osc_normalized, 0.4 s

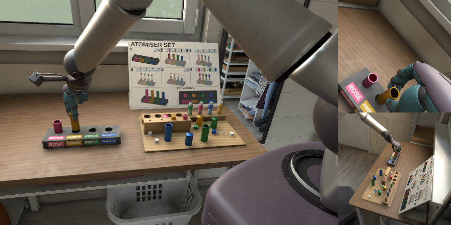R 687 268 95, 4 0 -100, 100 4 4, 17, tips 15 30 124, 24 62 126, 6 62 125, -10 43 56, -22 42 51. Camera -31 339 479, 76 -45 -47, -48 -87 7

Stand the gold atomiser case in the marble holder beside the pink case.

[0.006, 0.000, -0.059, 0.020, -0.001, 0.000, 0.97, 0.000, 0.000, 0.000, 0.000, 0.000, 0.000, 0.000, 0.000, 0.000, 0.000, 0.000, 0.000, 0.000, 0.000, 0.000]
